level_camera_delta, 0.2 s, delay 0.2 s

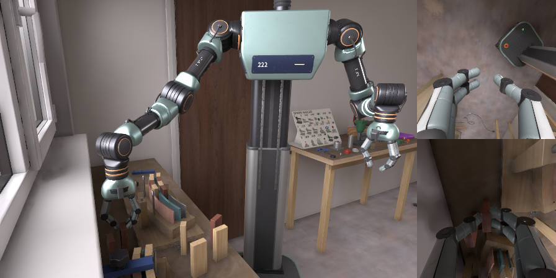R -250 420 663, 0 100 0, 90 0 43, 11, tips 0 -15 145, 12 14 146, -12 14 146. L 565 303 825, 0 100 0, -61 -1 80, 23, tips 0 21 145, 12 -19 146, -12 -19 146. Base. Camera 1320, 0 25 97, 100 1 0

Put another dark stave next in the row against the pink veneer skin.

R501484502500505500489t500515493i500488495m500488495 L500500500500500500501t500501500i500500500m500500500
